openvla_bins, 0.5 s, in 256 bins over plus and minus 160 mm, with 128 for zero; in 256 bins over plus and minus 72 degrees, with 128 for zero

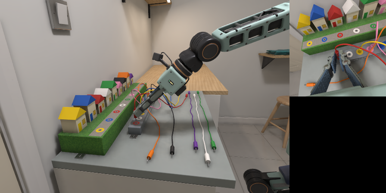R -16 46 579, -65 66 37, 20 -32 93, 10. Base. Camera 303, -5 -95 -31

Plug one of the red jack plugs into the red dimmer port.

127 135 131 126 128 128 0 128 128 128
